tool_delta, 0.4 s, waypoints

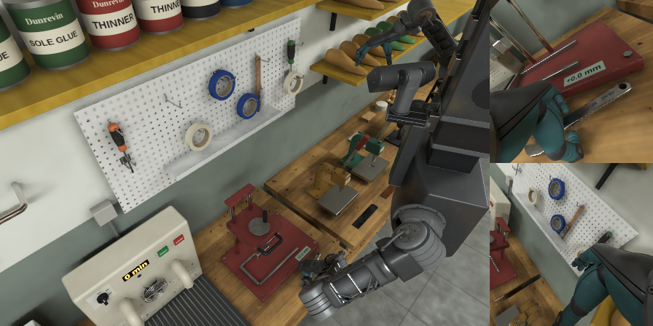R 460 551 1113, 0 100 0, -92 0 38, 96, tips 15 -12 123, 21 106 124, 4 106 125, -13 107 122. L 234 1371 700, 0 100 0, 88 0 -48, 20, tips 16 -22 106, 17 -71 107, 6 -44 74, -10 -40 66. Base. Camera 1366, -3 68 73, 100 5 0

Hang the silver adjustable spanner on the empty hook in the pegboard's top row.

R500500500 L501500502500500500480t502478493i503520491m500500497r500500497 B500500500
